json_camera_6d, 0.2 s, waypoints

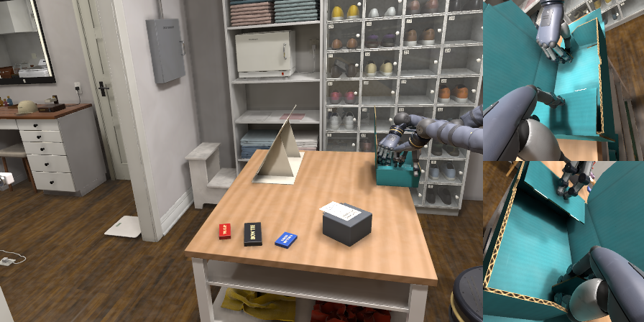R 687 11 1700, -10 94 33, -66 19 -73, 0, tips 13 40 123, 20 52 126, 5 53 124, -13 53 121, -27 53 109. L 673 32 1471, 3 94 33, 20 32 -93, 96, tips 15 12 123, 23 -102 125, 6 -106 125, -10 -40 66, -21 -39 60. Base. Camera 1523, -7 -93 -36
{"right": {"position": [0.687, 0.011, 1.700], "rotation": [0.747, 0.292, -0.597, -0.657, 0.186, -0.731], "gripper": 0.000, "thumb": [0.013, 0.040, 0.123], "index": [0.020, 0.052, 0.126], "middle": [0.005, 0.053, 0.124], "ring": [-0.013, 0.053, 0.121], "little": [-0.027, 0.053, 0.109]}, "left": {"position": [0.673, 0.032, 1.471], "rotation": [0.979, -0.095, 0.182, 0.203, 0.316, -0.927], "gripper": 0.096, "thumb": [0.015, 0.012, 0.123], "index": [0.023, -0.102, 0.125], "middle": [0.006, -0.106, 0.125], "ring": [-0.010, -0.040, 0.066], "little": [-0.021, -0.039, 0.060]}, "base": [0.000, 0.000, 0.000]}

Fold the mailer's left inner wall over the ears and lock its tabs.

{"right": {"position": [0.690, 0.032, 1.711], "rotation": [0.744, 0.264, -0.614, -0.665, 0.198, -0.720], "gripper": 0.000, "thumb": [0.019, 0.066, 0.111], "index": [0.020, 0.036, 0.118], "middle": [0.005, 0.046, 0.121], "ring": [-0.012, 0.051, 0.120], "little": [-0.028, 0.051, 0.108]}, "left": {"position": [0.668, 0.036, 1.473], "rotation": [0.981, -0.094, 0.171, 0.192, 0.308, -0.932], "gripper": 0.096, "thumb": [0.015, 0.012, 0.123], "index": [0.023, -0.106, 0.124], "middle": [0.006, -0.104, 0.126], "ring": [-0.010, -0.039, 0.065], "little": [-0.021, -0.039, 0.060]}, "base": [0.000, 0.000, -0.001]}
